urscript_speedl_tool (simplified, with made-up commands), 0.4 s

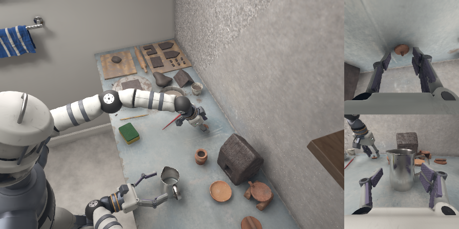R -51 840 386, 91 6 42, 42 -1 -91, 91. L 146 875 696, 48 84 24, -27 -12 95, 53. Camera 907, 0 75 66, 100 0 0

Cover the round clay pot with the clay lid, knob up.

right: speedl(in_tool([0.000, 0.000, 0.000, 0.00, 0.00, 0.00]), a=5)
right: rq_move(62)
left: speedl(in_tool([0.008, -0.001, 0.013, 0.00, 0.00, 0.00]), a=5)
left: rq_move(141)
